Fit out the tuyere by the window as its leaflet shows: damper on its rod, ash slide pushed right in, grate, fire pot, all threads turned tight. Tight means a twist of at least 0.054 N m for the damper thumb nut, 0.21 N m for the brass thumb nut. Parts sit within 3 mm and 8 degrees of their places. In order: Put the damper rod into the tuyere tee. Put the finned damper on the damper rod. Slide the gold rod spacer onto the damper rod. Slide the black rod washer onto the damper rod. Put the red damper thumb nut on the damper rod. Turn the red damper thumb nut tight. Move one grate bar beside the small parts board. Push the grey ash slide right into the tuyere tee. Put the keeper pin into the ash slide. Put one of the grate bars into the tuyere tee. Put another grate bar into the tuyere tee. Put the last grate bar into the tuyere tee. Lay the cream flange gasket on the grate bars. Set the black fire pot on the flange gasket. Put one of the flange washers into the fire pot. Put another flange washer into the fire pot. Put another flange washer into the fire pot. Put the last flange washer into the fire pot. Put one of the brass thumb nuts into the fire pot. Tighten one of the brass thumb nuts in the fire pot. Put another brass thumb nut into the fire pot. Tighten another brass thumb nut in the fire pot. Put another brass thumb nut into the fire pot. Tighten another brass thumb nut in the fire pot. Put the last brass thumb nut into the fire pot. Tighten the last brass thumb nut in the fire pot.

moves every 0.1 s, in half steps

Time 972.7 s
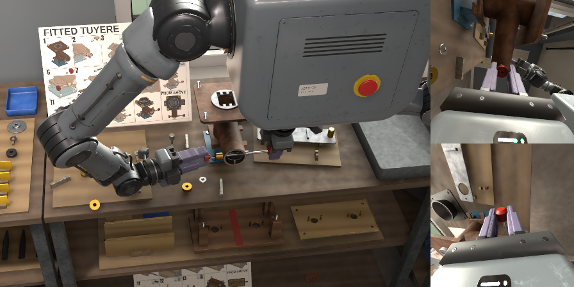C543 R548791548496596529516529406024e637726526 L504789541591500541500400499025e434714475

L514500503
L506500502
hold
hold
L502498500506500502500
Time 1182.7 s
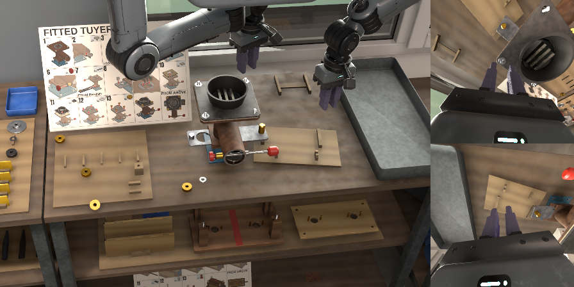C543 R584772574500600500409500459018e653661582 L530759598501600502418502442026e460709539

L500410500506524498500e500500498
L496410496508528499510
L489430487508530497500
L481454479508534497500
L474478472510536499500
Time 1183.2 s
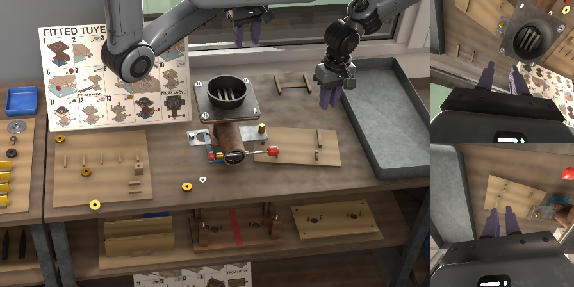C543 R584772574500600500409500459018e653661582 L527738596505599509406508467036e457709536

L472494468510534497500
L468508464508534497500
L467518460508534497500
L465524460510534497500
L463530459510534497500
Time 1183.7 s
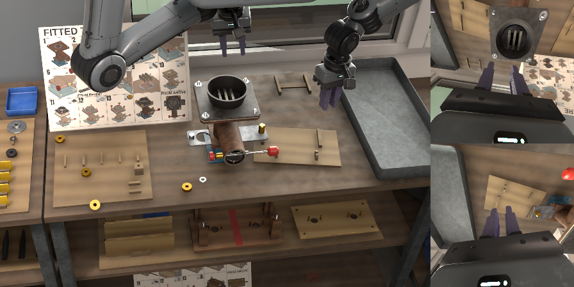C543 R584772574500600500409500460018e654661582 L518741586513598515401513501036e441706524

L461532457510534497500
L463534455510534497500
L463534455508534497500
L463534457510534495500
L465534456510534495500
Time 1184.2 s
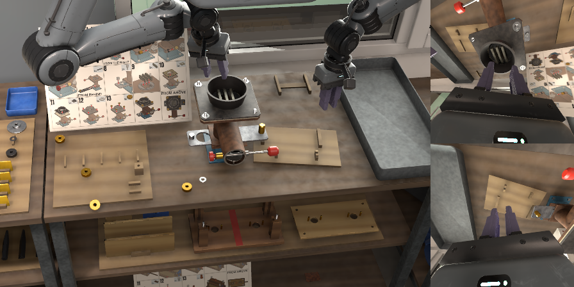C543 R585772573500600500409500459018e654661582 L508750573522596519407515535036e417695519

L461532459510534497500
L463534453508534497500
L461534453508534497500
L461534453510534497500
L463534455510534497500
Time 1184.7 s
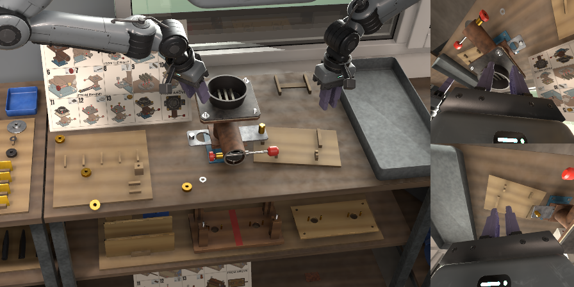C543 R584772574500600500409500459018e654661582 L498758563531593519422513562036e397680526

L465534456508534497500
L465536456508534495500
L469540456510534495500
L473546458510534497500
L482554463510534497500
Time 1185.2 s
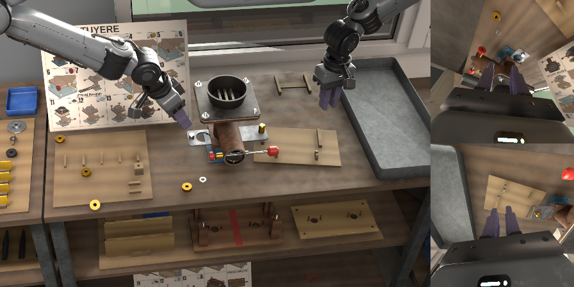C543 R584772574500600500409500460018e653661582 L488769551541590516448509585036e391672524

L490562469510534497500
L507576478508532497500
L525588488506528496500
L538588498506522498500e551562523
L542584505506516498500e556562526
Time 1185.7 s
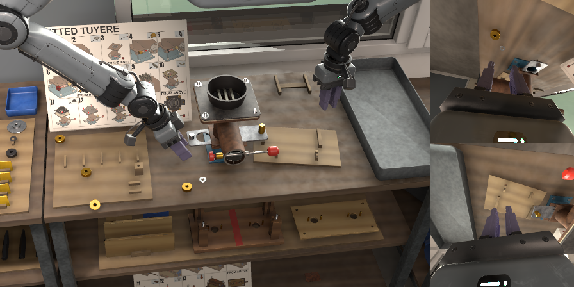C543 R584772574500600500409500460018e653661582 L491792544548587510477502597036e399683527

L540574507504512498500
L534560506502510500500
L524544504
L516528503500502500500
L506514500
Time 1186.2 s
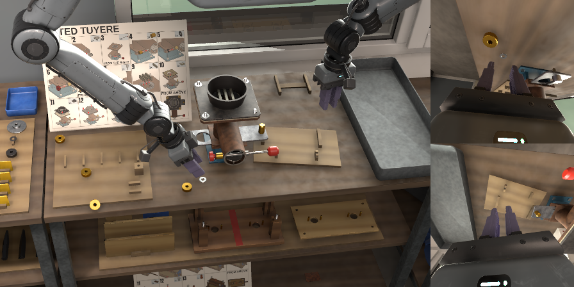C543 R584772574500600500409500460018e653661582 L499807546549587508484500599036e411693531

hold
hold
hold
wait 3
L506508500500500500493
L514518501
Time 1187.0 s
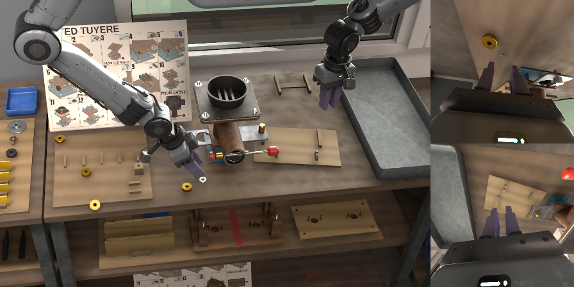C543 R584772574500600500409500460018e654661582 L500808546549587508484500599036e412694531

L520526503
L520532503
L516526503
L512518503
L506514502
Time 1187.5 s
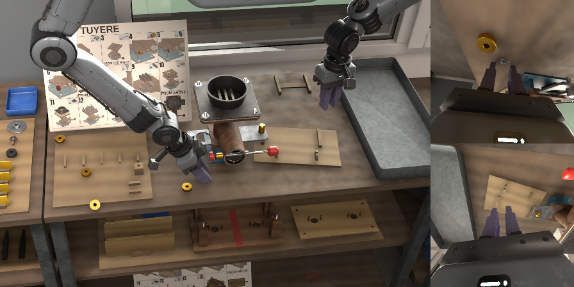C543 R584772574500600500409500460018e653661582 L505815546550587508484500599029e420699532

L506510500
L504504500
hold
hold
L502502500500500500493
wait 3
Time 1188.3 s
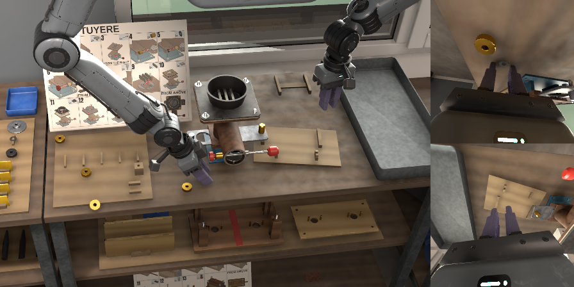C543 R584772574500600500409500459018e653661582 L505816546549587508484500599029e421699532

hold
hold
L502502500500500500494
hold
L502502502500500500496
hold
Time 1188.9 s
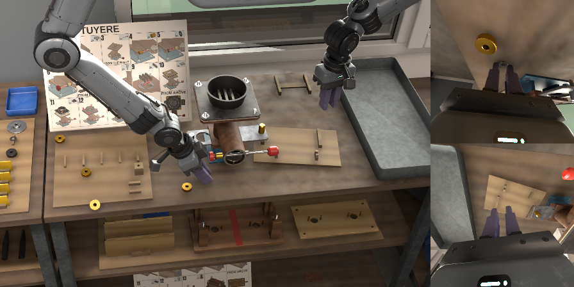C543 R584772574500600500409500460018e654661582 L505816546549587508484500599018e421699532

hold
hold
L492490499500500500504
L484474499
L476460496
L474454496
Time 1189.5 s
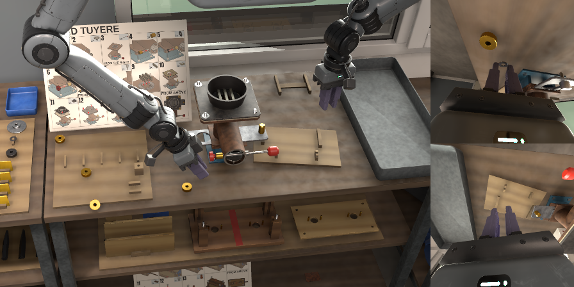C543 R584772574500600500409500459018e654661582 L501810546549587508485500599018e415696531

L472450494500498500500
L470446494
L464434494500498500500e444454494
L458420493500496498500
L462410496500494498500
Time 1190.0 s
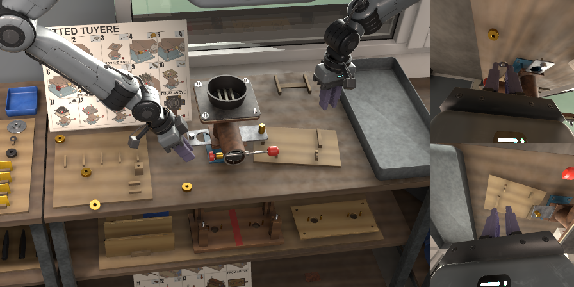C543 R584772574500600500409500459018e654661582 L491791545549587509482500598018e400684529

L474402498500492500500
L497400508500490500500
L519400515500490500500
L537404518500490500500
L549408521500488500500
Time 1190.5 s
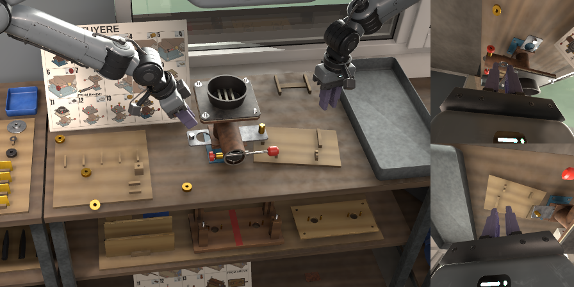C543 R584772574500600500409500460018e653661582 L495763548547587513473500596018e391672525

L559414524500486500500e512518501
L564418526502486500500
L570424529502488500500
L572430531500488500500
L572444533500488500500
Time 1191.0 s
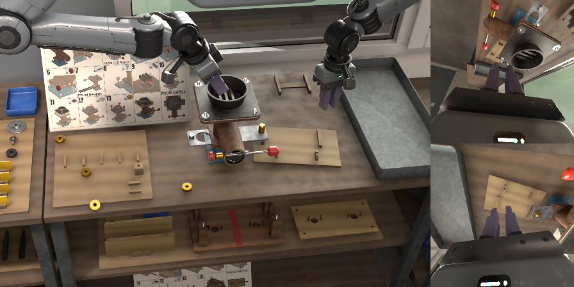C543 R584772574500600500409500460018e653661582 L513742555545587519461500592018e399683525

L572456533502488500500
L570484533502488500500e607576489
L572524535500490502500e601560489
L566556536500492502500e579538491
L552576531500494500500e553522485
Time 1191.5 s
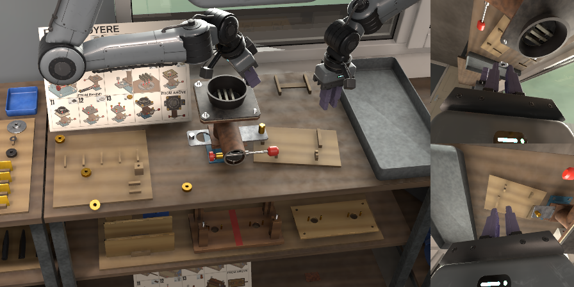C543 R585772574500600500409500460018e653661582 L533746564543587524453499588018e425700522

L535582520
L525576514
L517560509
L508544505
L500526500500498500500
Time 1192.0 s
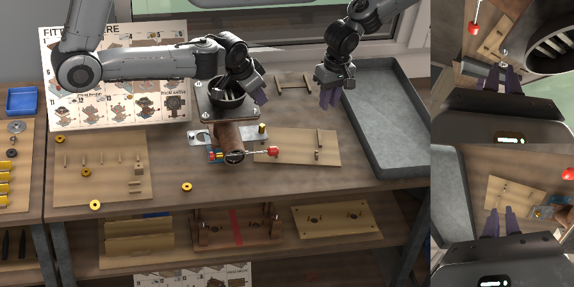C543 R584772574500600500409500460018e654661582 L538763567543587524452499588018e433703519

L498510498
hold
hold
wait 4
L490494495500498502500
L477490488496496504500
